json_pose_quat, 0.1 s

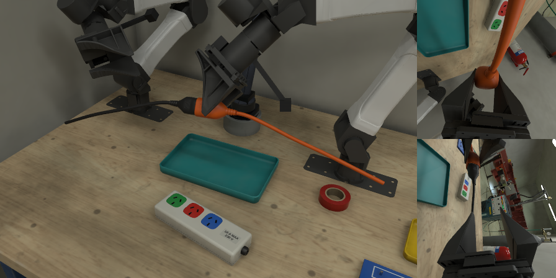R 219 -166 232, 57 79 -24, 31 6 95, 54. L 238 35 181, 51 -53 -67, 83 10 55, 41. Camera 803 344 566, -72 -40 -57, -49 87 0
{"right": {"position": [0.219, -0.166, 0.232], "rotation": [0.125, 0.323, 0.717, 0.604], "gripper": 0.054}, "left": {"position": [0.238, 0.035, 0.181], "rotation": [0.406, 0.670, 0.622, 0.008], "gripper": 0.041}}

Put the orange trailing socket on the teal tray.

{"right": {"rotation": [0.125, 0.324, 0.717, 0.604]}, "left": {"position": [0.226, 0.053, 0.170], "rotation": [0.337, 0.680, 0.647, -0.076], "gripper": 0.031}}
